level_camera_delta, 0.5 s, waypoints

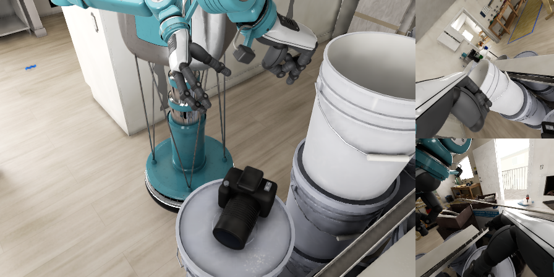R 16 373 534, 74 60 -29, -40 5 -91, 96, tips 15 -12 123, 21 106 124, 4 106 125. L 153 330 501, 12 97 19, -97 15 -19, 0, tips 21 -44 80, 18 -48 125, 6 -43 74. Camera 1475, 0 70 72, 100 0 0

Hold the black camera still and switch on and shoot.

R511515495497501492500 L496505494500482498500t500500500i500500500m500500500
